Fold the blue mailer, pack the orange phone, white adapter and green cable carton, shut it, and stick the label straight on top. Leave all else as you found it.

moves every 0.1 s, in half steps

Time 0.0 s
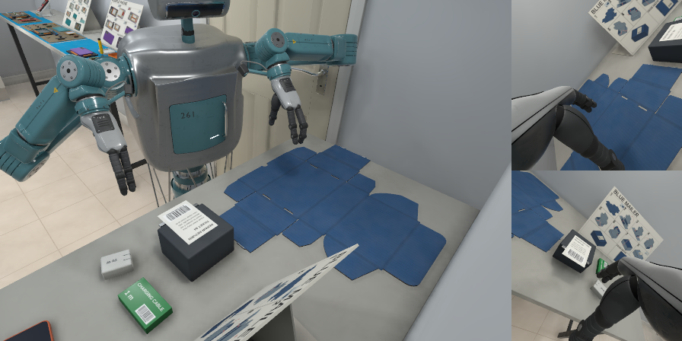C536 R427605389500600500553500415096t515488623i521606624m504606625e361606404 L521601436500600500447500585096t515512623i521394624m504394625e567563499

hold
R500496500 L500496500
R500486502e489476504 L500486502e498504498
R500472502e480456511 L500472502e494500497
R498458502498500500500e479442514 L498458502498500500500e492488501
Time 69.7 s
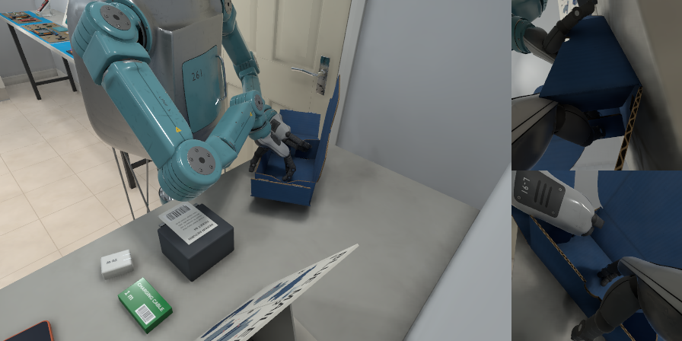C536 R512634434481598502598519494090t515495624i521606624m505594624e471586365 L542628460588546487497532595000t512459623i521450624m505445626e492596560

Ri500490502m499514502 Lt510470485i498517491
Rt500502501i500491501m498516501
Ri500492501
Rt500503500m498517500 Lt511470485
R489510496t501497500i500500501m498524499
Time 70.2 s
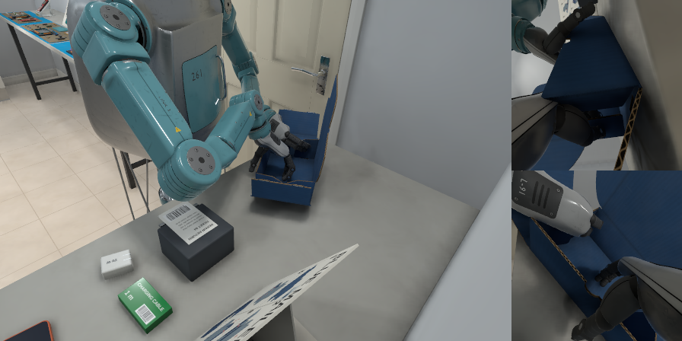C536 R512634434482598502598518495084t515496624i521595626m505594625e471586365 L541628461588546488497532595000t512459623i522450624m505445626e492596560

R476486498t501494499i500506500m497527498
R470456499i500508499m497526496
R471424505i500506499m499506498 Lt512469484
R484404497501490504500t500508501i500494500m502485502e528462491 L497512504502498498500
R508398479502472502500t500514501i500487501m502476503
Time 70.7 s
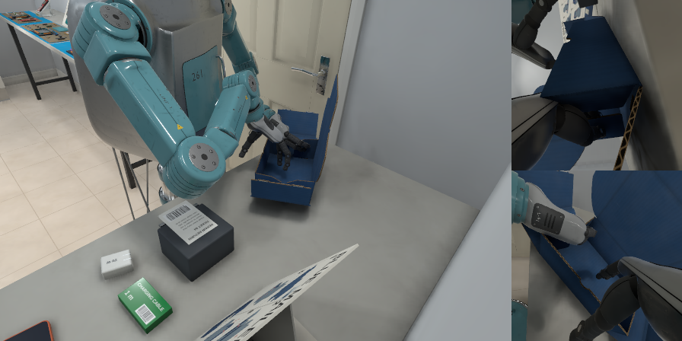C536 R506622434478598502597522495096t515491624i521603625m502619623e474582364 L541628461588546487497532595000t512459624i522450624m505445626e491596560

R522410447504458503500t500514500i500489500m501480501
R522430415504452503500t499511500i500491499m500489500
R518450391504452503500t499504500i500498500m500490500
R515458385504452501500t500503500i500496500m500489500 Lt513469484
R515464385505456497500t500505500m500499500
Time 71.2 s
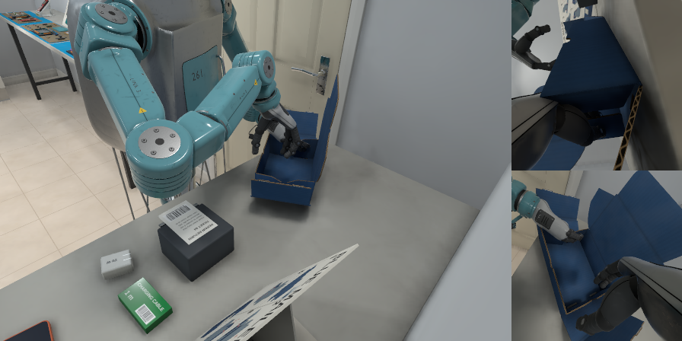C536 R511603414477597496592523532067t515507625i521588626m504591626e463565344 L541628461588546488497531595000t512459624i522450624m505445626e491596560

R515466387505462493500t501516499i500490500m500499500
R508474390507472483500t500501500i500499500m500497500
R498486392512486470500t500507499i500494499m500492499
R484510397515496460500t500492500i500503500m500496500 Lt514469484
R476540408518500457500t500494500i500503500
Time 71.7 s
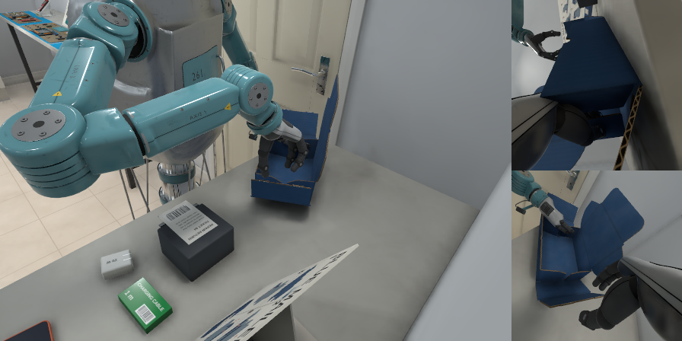C536 R513597383499600501584501555051t515516624i521580625m504583625e432554332 L541628461588546488497531595000t513459624i522450624m505445626e491596560

R477568435513500462500
R487592469509502473500
R496584497505500485500
R499546504 Lt515468483i497517490
hold
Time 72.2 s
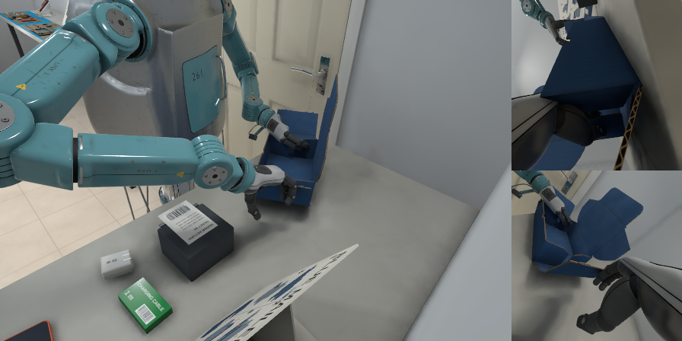C536 R510615375520598509581479554059t515510624i521584626m504584625e419552332 L541628461588546488497531595000t513459624i522450624m506445626e491596560

hold
hold
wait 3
R500500502
Lt516468483i498518490
R500500500
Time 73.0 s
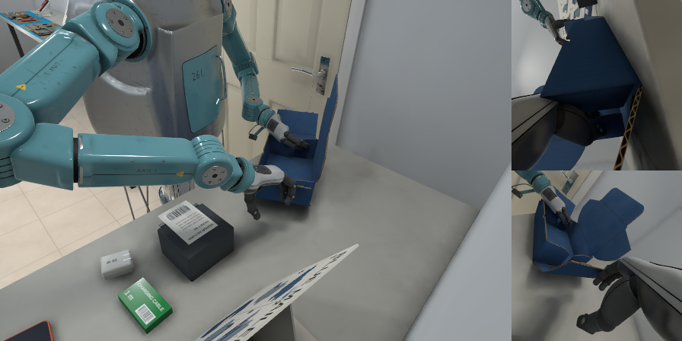C536 R510615376520598508581479554060t515510624i521584626m504584625e418552332 L541628461588546488497531595000t513459624i521450623m505445626e491596560

hold
hold
R509490528501492496500
R518478556502480488500
R526472570504466476500
R530474571506456467500 Lt517468482m499513493
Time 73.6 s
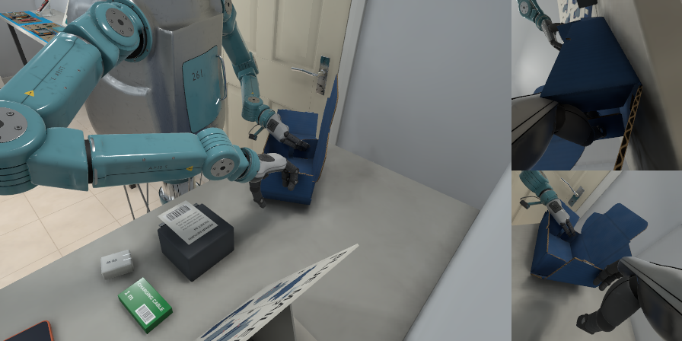C536 R513611385527596513571471564060t515510624i521584626m504584625e422555332 L541628461588546488497531595000t513459624i520450623m505445626e491596560

R535482576507450465500e545542510
R540492579506446467500
R541506575503444470500 Lm501510495
R537520562501448472500
R535536551498454477500
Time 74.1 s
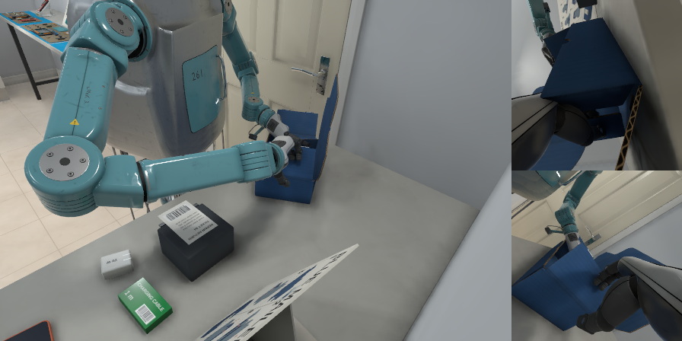C536 R523609403541586532529455584059t515510624i521584626m504584625e436571338 L541628461588546488497531595000t513459624i520449623m503445626e491596560

R531546544495460485500
R521544532491476494500
R509540520486492499500t500501500
R504536511477504506500t500505500i500497500m500498500
R504532509470510509500t500511500i500493500m500496500
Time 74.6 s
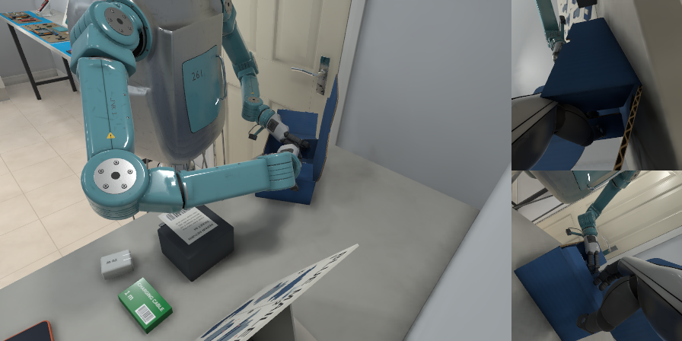C536 R528621412539586533506462592058t515511624i521584625m504584625e447578345 L541628461588546488497531595000t513459624i520449624m503444626e491596560

R505528505469512504500t501513499i500491499m500496499 L500512502
R502526500473510501500t500504500i500497500m500499500
R500524498480508500500t500504500i500495500m500496500e511488496
R500520498484506497500t500503500
R501516496487506496500t500504500i500495500m500496500
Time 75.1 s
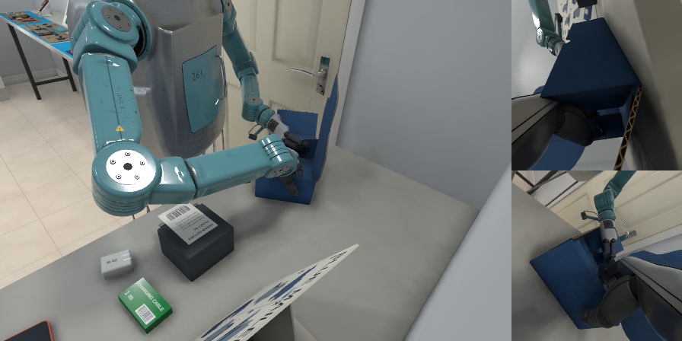C536 R529627412539591510514483598042t515520624i521577625m504578625e451575343 L541628461588546488497531595000t513459624i520449624m503444626e491596560

R499512496491504494500t500505499i500496499m500496499
R499510496491502492500t500505499i500496499
R499508496492502490500i500495500m500497500
R499506494494502489500t501504500i500495500m500498500
R499504494494502487500t501505500i500494500m500497500
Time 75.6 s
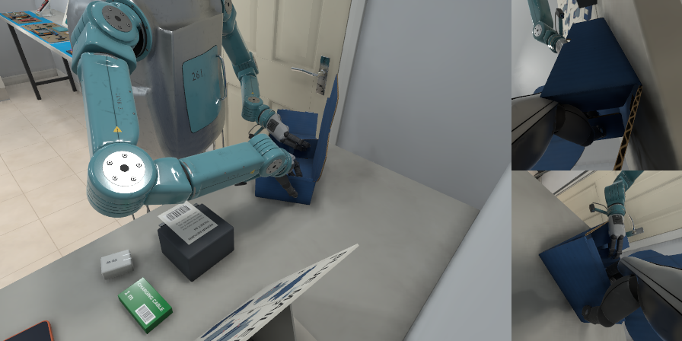C536 R528629410546589502516489598032t515525623i521573625m504573625e449575343 L541628461588546488497531595000t513459624i520449624m503444626e491596560

R499504492494502487500t501506499i500494499m500497500 Lt517468483i499520489m501511495
R499504494494502487500t500507499i500492499m500496500
R497504493494502487500t500507499i500492499m500496500
R498502491492502486500t500507498i500491498m500496499
R498502491494502487500t500507498i500489498m500496499
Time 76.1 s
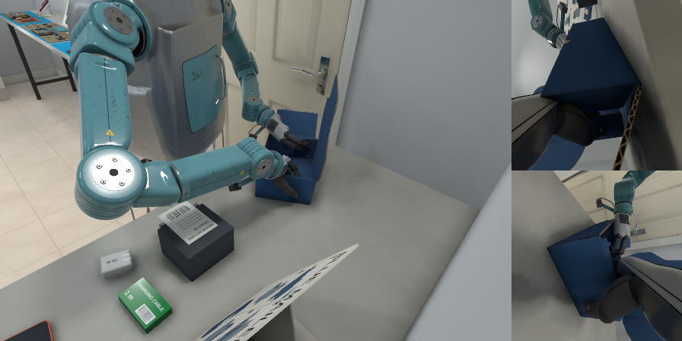C536 R528630409556583498516492598022t516533623i521571625m504569625e444577343 L541628461588546488497531595000t513459624i521450624m503444626e491596560

R499504492494502487500t501507498i499487497m500495499
R502508490495500493500t501508498i499487497
R502512488494500499500t501509498i499487497m500495499
Rt502510497i500486497
R501508492t502510497i500486496m501494498
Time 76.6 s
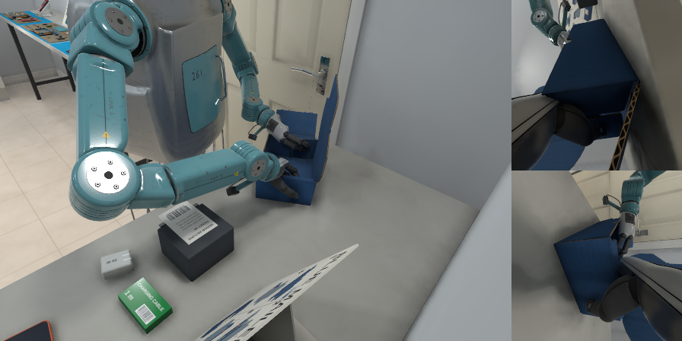C536 R528630407561579494516495599014t515537622i521567625m504566624e442578343 L540628460588546488497531595000t513459624i521450624m503444626e491596560

Rt502510496i499486496m501494498
Rt503511496i499485495m500493498
Rt503512496
Rt503512496i499485495
Rt503513495
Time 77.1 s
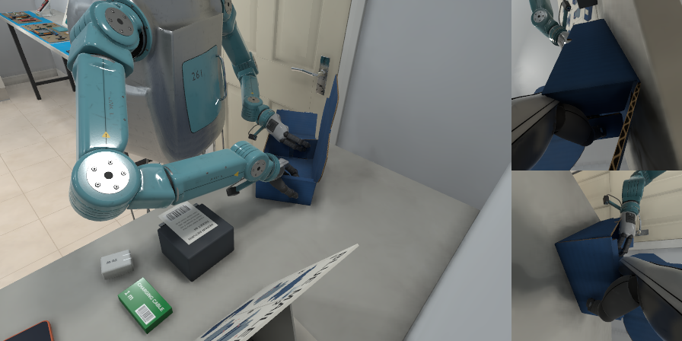C536 R528631407561579494516495599011t515538622i521565625m504564624e442578343 L540628460588546488497531595000t513459624i521450624m503444626e491596560

R502506500m501493498
R502506509t504511496i499487496m501494498
R502506511t504508498i500489497m500496499
R502506509t504507498i500492498m500498499
R501508506t504506499i500494499m500499500
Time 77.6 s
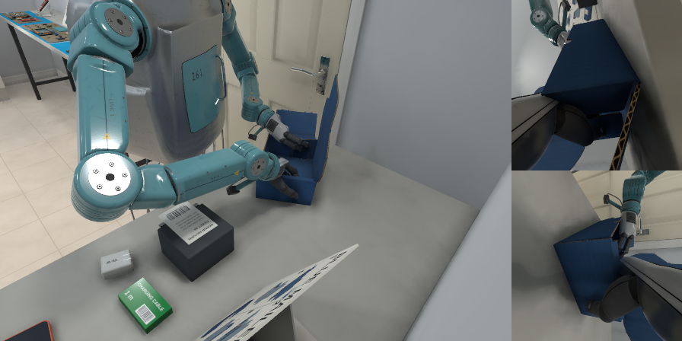C536 R528631408562579493517496598011t515536622i521562624m504562624e442579344 L540628460588546488497531595000t514459624i521449624m503444626e491596560

R501510504t503506498i499496499m500501500
R500514502t503506498
R500520498t503507498i500497499
R498524498t503508498i500496499m500498500
R498524498m500498500
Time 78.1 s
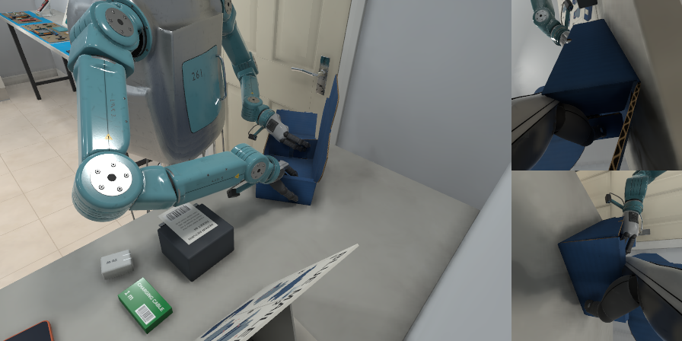C536 R529633408562578493517495598013t516535623i521563625m504563624e442579344 L540628460588546488497531595000t514459624i521449624m503444626e491596560

R498526498t502507498
R498532498t500506499i500495499
R499532496
hold
hold
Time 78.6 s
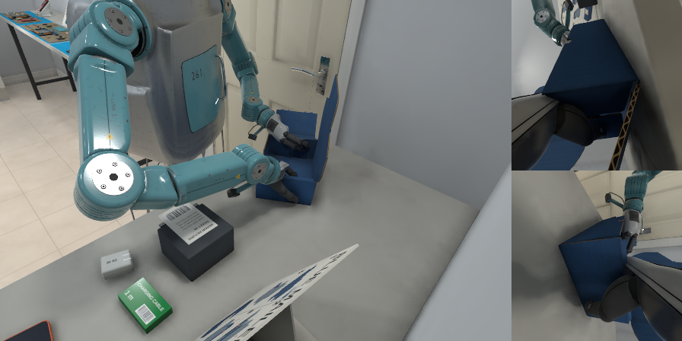C536 R528634408560580493518495598012t514534623i520560624m504561624e443579344 L540628460588546488497531595000t514459624i521449624m503444627e491596560

hold
Rt502508498i500497499m500499500
hold
hold
R497508493
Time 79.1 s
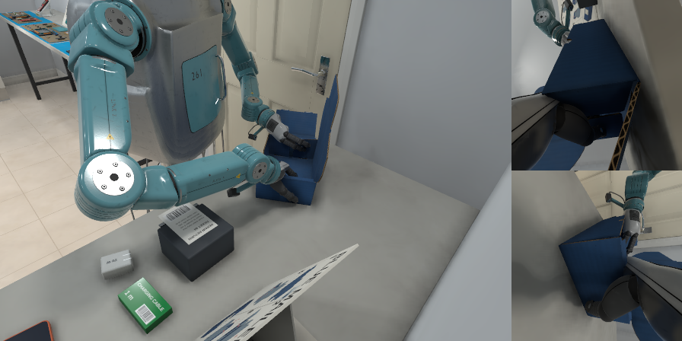C536 R528634408559580492518496598010t514534623i520559624m504560624e443580344 L540628460588546488497531595000t514459624i521450624m503444627e491596560

R498488491
R499484492i500497500m500499500
Ri500496499
R500498498t500503499i500494498m500497499
R501504496t499503499i500493498
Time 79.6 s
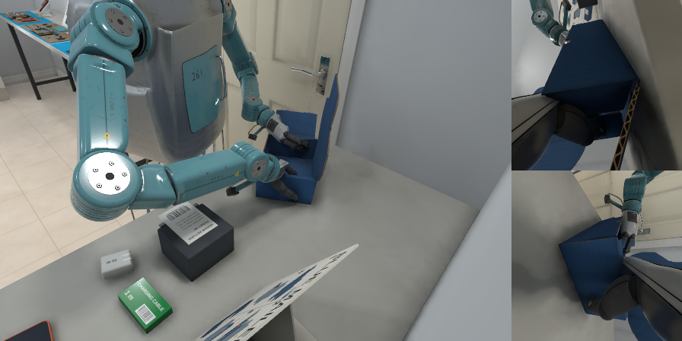C536 R528632407560579493517496598007t516538623i521559624m504561624e442578343 L540628460588546488497531595000t514459624i521449624m503444626e491596560

R499510494
R499514494t499504499
R499516494
R499522492 Lt517469484
R499530492
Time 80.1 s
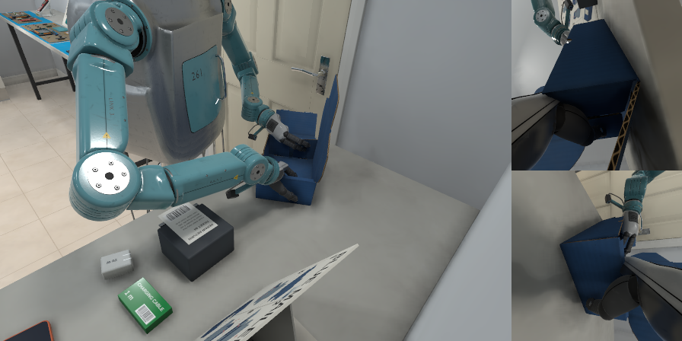C536 R528633407561579493517495598006t515538623i521558624m504560624e442578343 L540628460588546488497531595000t514459624i521449624m503444627e491596560

R498536491t501505499i500496499m500498500
R498538489
Rt502506498
Rt502507498
hold
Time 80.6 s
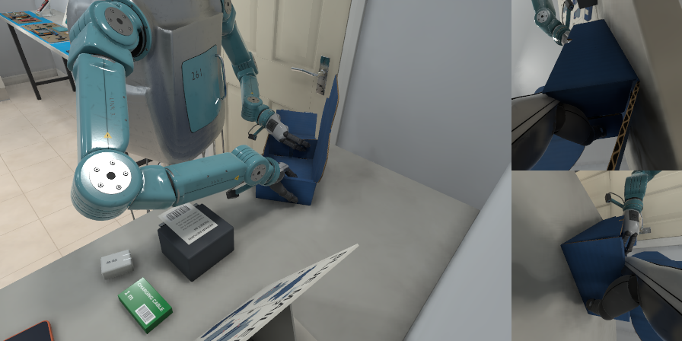C536 R528634407559580493518495598006t514538623i521558624m504559624e443579344 L540628461588546488497531595000t514459624i521450624m503444627e491596560

hold
R499508496
R500488500
R500486500
R500492500i499494498m500497499
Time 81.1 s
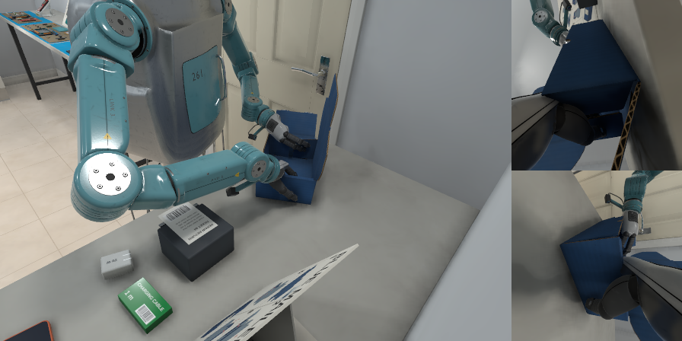C536 R528632407560580492518496598006t515538623i521559625m504560625e442578343 L540628460588546488497531595000t514459624i521449624m503444626e491596560

R501506496
R499514494
R499516494
R499518494t499507498
R499526494
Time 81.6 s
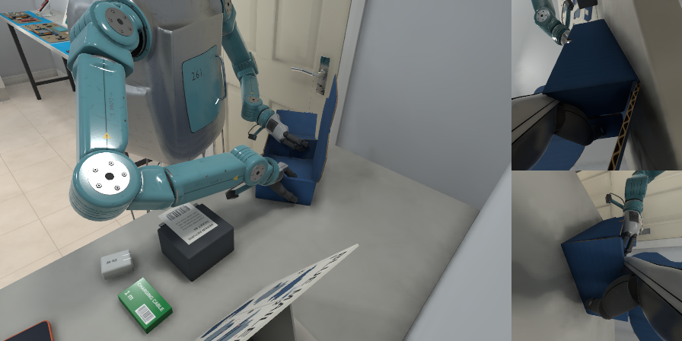C536 R528634407561579493517495598005t515538623i521558625m504559625e442578343 L540628460588546488497531595000t514459624i521449624m503444627e491596560

R499532494
R499532492t501507498
R499532492496498497500
hold
hold
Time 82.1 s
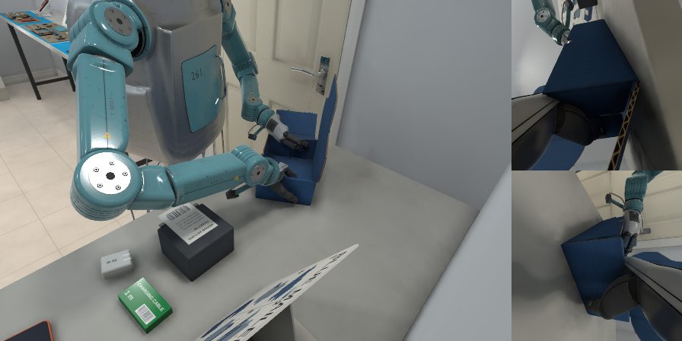C536 R528634407560580493517495598005t514538623i520558624m504559625e442578344 L540628460588546488497531595000t514459624i521449624m503444627e491596560

hold
R500530490 L504512501
R503530486497500495500 L509512496500500498500 B497499504
R506530479497502495500 L517512487500502498500 B493498509
R507530471497504495500 L522512482500504498500 B491498513
R508530469497504495500 L524512480500504500500 B490498515
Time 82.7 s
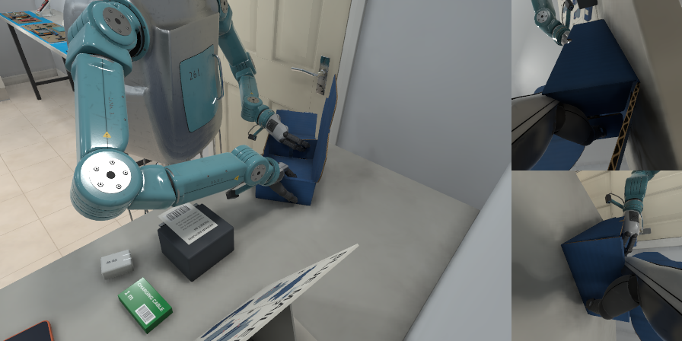C536 R528634407560580493517495598005t514538623i520558624m504559625e443578344 L540628460588546488497531595000t514459624i521449624m503444627e489596560

R507530471497504495500 L522512480500504500500 B490498514
R506530477 L519512485 B492498510
R503530484499502496500 L511512494 B496499505
hold
hold
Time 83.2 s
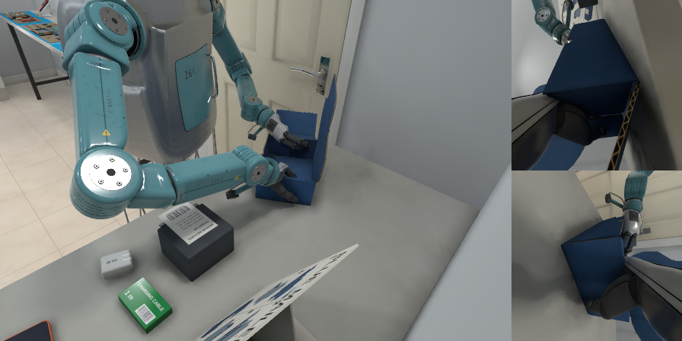C536 R528634407560580493518495598005t514538623i520558624m504559625e443577344 L540628461588546488497532595000t514459624i521450624m503444627e485597559

R502502498500500500500 L502502498500500500500
R502504498t502506498i500496499 Lt513475488i498517491m501509496
R504516499t501502499i500498499m500499499 Lt506490497i499507497m500504499
R498528500t500499500i500500499m500500499 Lt499500500i500499500m500499500
R498530500t500499500i500501500m500501500 Lt500501500i500499500m500499500
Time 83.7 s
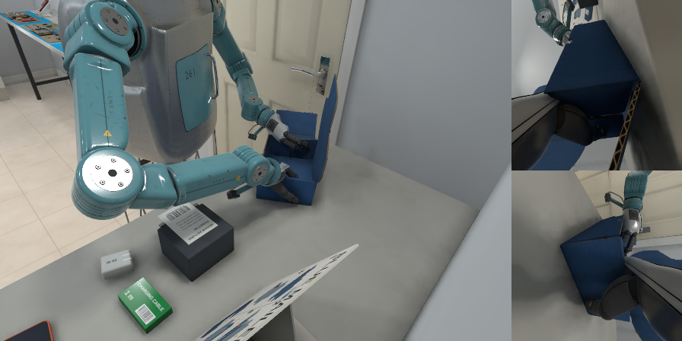C536 R529634407559580494518494598007t514536624i521558624m504559624e443577344 L540628460588546487497532595000t513461624i521449624m502443627e485597559

Rt500499500i500503501m500503501 Lt501501500i500498500m500498500
Rt500499500i500503501m500503501 Lt501502500i500498500m500498500
Rt500498500i500504500m500504500 Lt501505500i500494500m500494499
Rt500498500i500502500 Lt502511500i500488501m501491499
Rt501501500i500498500m500499500 L500500500t502517499i500482501m501487498
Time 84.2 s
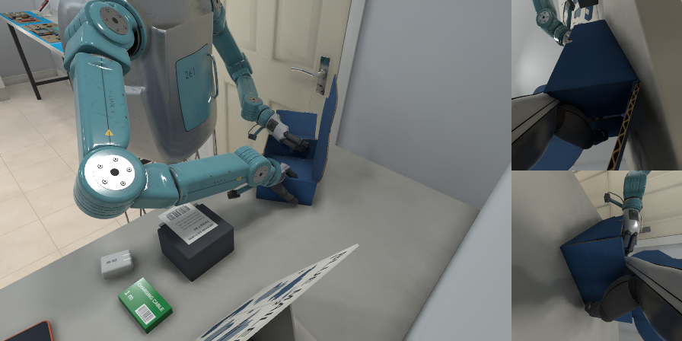C536 R528635408558582494518494598015t514533624i521562625m504563625e444577344 L540628460588547488497532595013t514467624i521442624m503436626e485597559

R499520494 L487476502t501518500i500480501m501485499
R499516494t501500500i500499500 L475450504500500502500t501500500i500499501m501502500
L487434506501500518500t500499500i500499500m501501500
R499516494 L508432510501500541500t500503500i500496500m500497500
Rt500499500 L516442525503500551500t500512500i500487500m500487500
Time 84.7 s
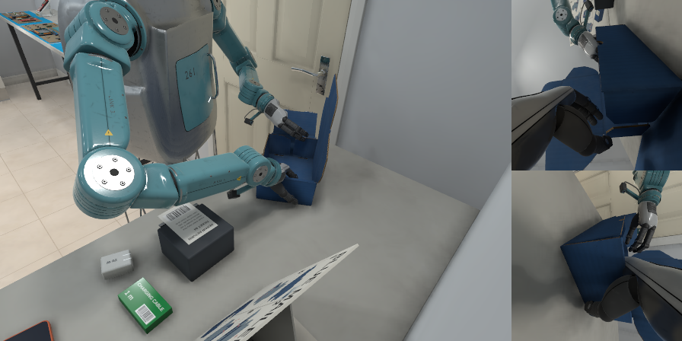C536 R528635407558581494518494598013t515533624i521560625m504561625e444577344 L538616462580558488492531595035t515478624i521428625m504428625e491591563

Ri500501500m500501500 L512454545504502556500t500513500i500488500m500487500
L506464558504502558500
Rt501499500 L507466562502500557500
L507468562502500557500
L509468563502500555500
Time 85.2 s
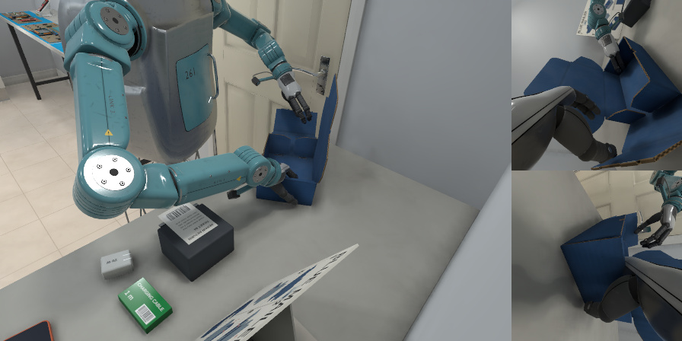C536 R528635407558581494518495598015t515532624i521561625m504562625e444577344 L538607476543590489480521596060t515491624i521416625m504415625e502566576

L508470565500498553500
L508474565499492551500
L503484564492476533500
L495496562485460514500
L491518561487456504500
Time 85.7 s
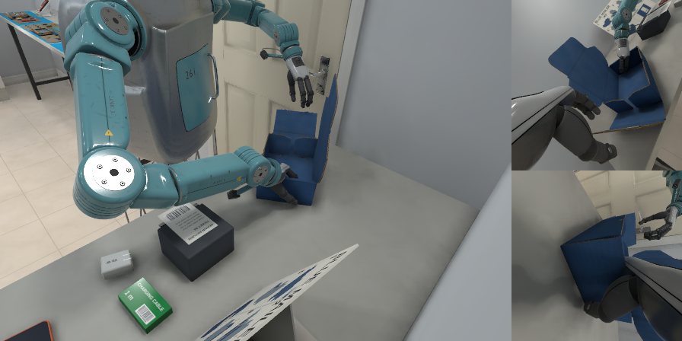C536 R528635407558581494518494598015t515532624i521561625m504562625e444577344 L537602493513598487460517590060t515491624i521416625m504415625e494549587

L495538558489464502500
L497570536494480501500
L494594513
L494572499
hold
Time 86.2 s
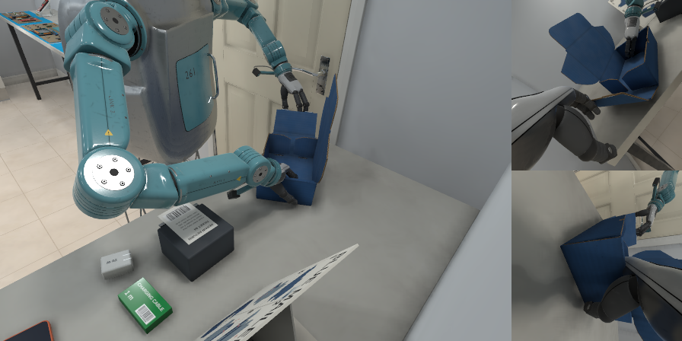C536 R528635407558581494518494598015t515532624i521561625m504562625e444577344 L535618501515598484445521581060t515491624i521416625m504415625e488549590

L500504498
hold
hold
hold
hold
L500498500
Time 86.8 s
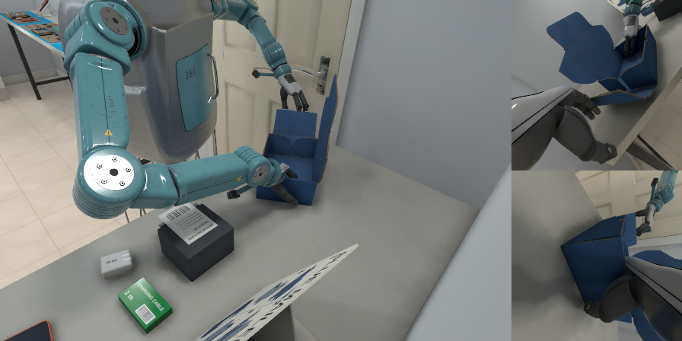C536 R528635407558581494518495598015t515532624i521561625m504562625e444577344 L535618501515598485445521581060t515491624i521416625m504415625e488549590

hold
hold
hold
L498488467497508495500
L494476434494516491500
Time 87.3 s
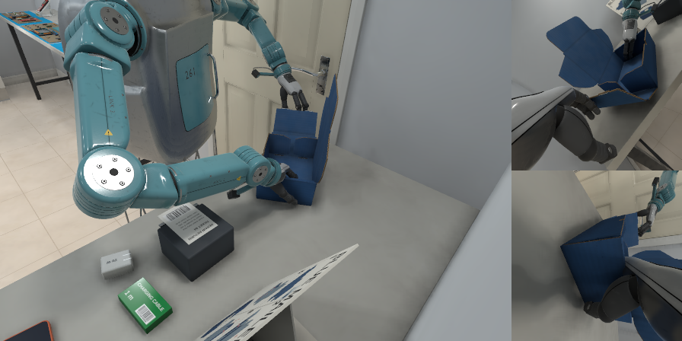C536 R528635407558581494518495598015t515532624i521561625m504562625e444577344 L535617497516597482449523583060t515491624i521416625m504415625e489550589

L494462411487530481500
L497456404483544472500e538530472
L500468390481552468500e557532458
L503486387483552472500
L505500418488542479500
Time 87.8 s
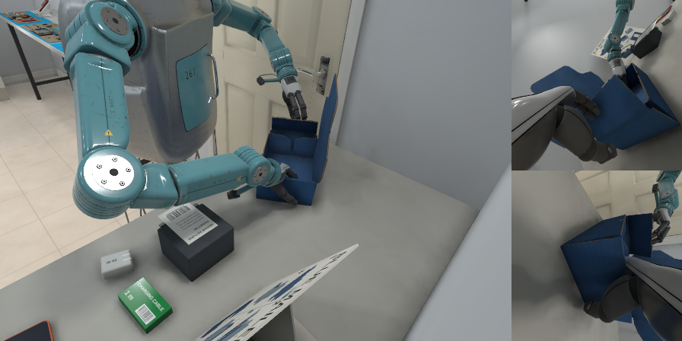C536 R528635407558581494518494598015t515532624i521561625m504562625e444577344 L534609472526589462488542590060t515491624i521417625m504415625e502559580

L506504456492528486500i500499500
L504506478496520489500
L505508483496518491500i500498500
L508508481496518491500
L513518474498522489500
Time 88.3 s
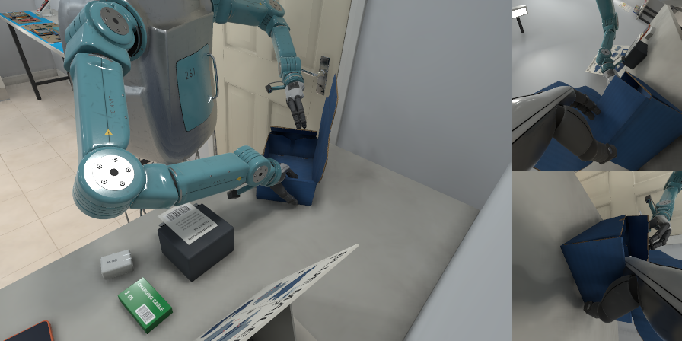C536 R528635407558581494518495598015t515532624i521561625m504562625e444577344 L536610463527583451513547587060t515491624i521415625m504415625e513551572

L514534466502530490500
L512544466506528491500t500499500i499500500m500501500
L504542476509516496500
L499538486517502497500t500498500i500501500
L500534488527492497500t500492500i501505500m500502500
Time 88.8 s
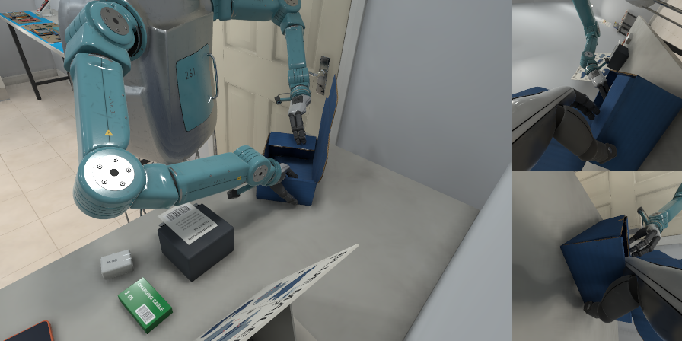C536 R528635407558581493518495598015t515532624i521561625m504562625e444578344 L537620457525586454529539588059t515490624i521415625m504416625e526543555

L500532488531490496500t501485499i500510500m500505499
L499530494530490493500t501491500i500505500m500502500
L500528498524492492500i500504500m500502500
L504524503518492493500t502494500m500501500
L504518501512494492500t501494500i500504500m500504500
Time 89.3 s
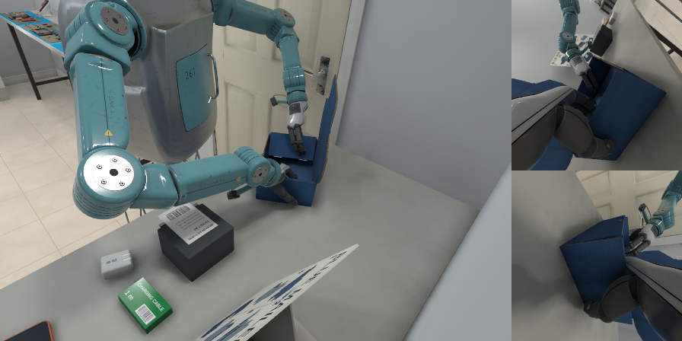C536 R528635407558581494518495598015t515532624i521561625m504562625e444577344 L538627457532592476523517596046t515482624i521421625m504420625e522557557

L502516502508496491500i500505500
L501514504504496489500t500495499i500506499m500504499
L501510504504496489500t500493498i500506499m500504499
L501508504504496489500t501492499i500506500m500504500
L501506504502498488500t501492499i500505500m500504500
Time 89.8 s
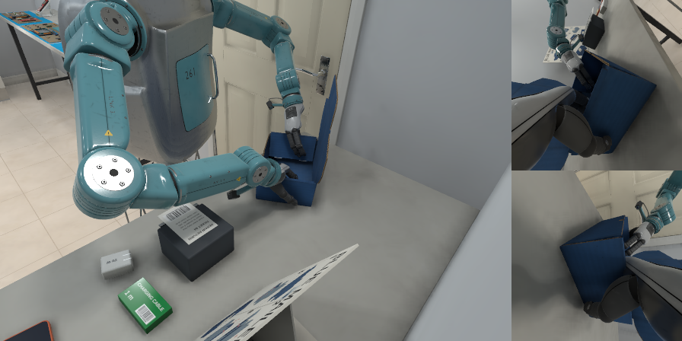C536 R528635407558581494518495598015t515532624i521561625m504562625e444577344 L538629459542589481521511597033t515476623i521428625m504426625e519564558

L501504504501498486500t501492499i500506499m500504500
L501504504501500486500t501492498i500508498m500504499
L501504504501498486500t501491498i500509498m500504499
L501504504501498484500t501492498i500509498m500504499
L501504506501498484500t501492499i499510498m500503500
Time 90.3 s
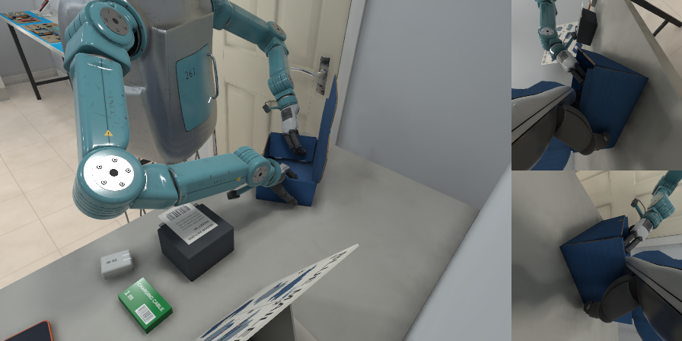C536 R528635407558581494518495598015t515532624i521561625m504562625e444577344 L538630460554582482521508597023t516470623i521430625m504432624e515569560

L503504507501498486500t501492498i499511498
L504506509500498488500t501490498i499513497m500504500
L508510510503500492500t501490498i500515497m500505499
L508512510505500497500t501490497i500516496m500506498
L509510506t502489497i499517496m500507498
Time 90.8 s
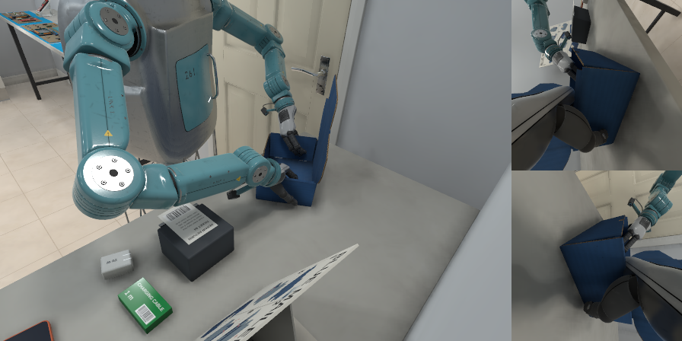C536 R528635407558581494518495598015t515532624i521561625m504562625e444578344 L539630461559579483522505598016t515464622i521433625m504434624e513572561

Lt502489497i499516495m500507498
Lt503489496i499516495
Lt503487496i499516495m500507498
Lt503486496i499517495
Lt503485495i499517494m500508497
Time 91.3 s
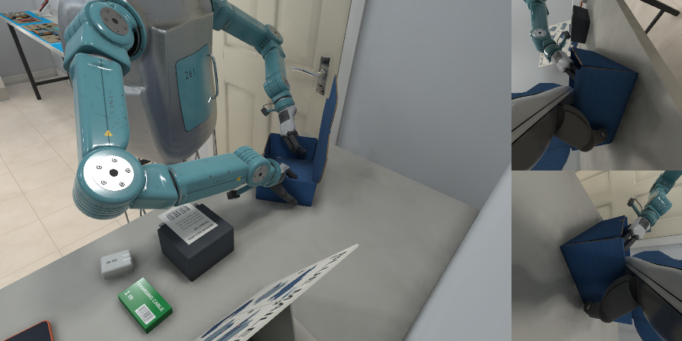C536 R528635407558581494518495598015t515532624i521561625m504562625e444577344 L539631461559579483521505598010t514463622i521436625m504437624e513572561

Lt504484494i499516495m500508497
L503506494t504486495i499515495
L500506488t504490497i499512496m501506498
L498506487t504492498i500510497m501505498
Ri500501501 Lt504492498i500508497m500503499
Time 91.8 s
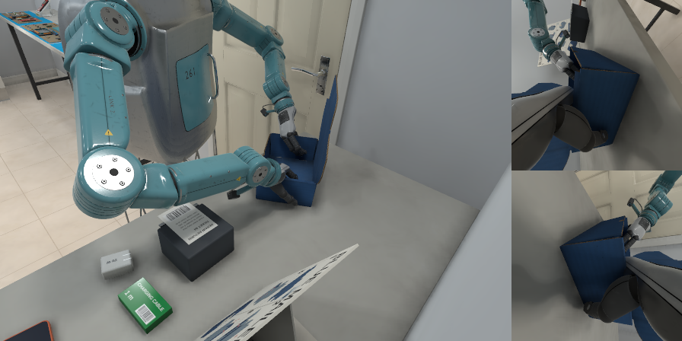C536 R528635407558581494518495598015t515531624i521561625m504562625e444577344 L539631460560578484521504598011t514466623i521439624m504440623e513573560

Rt500500501 L501508494t504492498i500506498m500501500
L501510496i500505499
L500514498t503492498i500504499
L500520500t503493498i500503499m500500499
L500526502
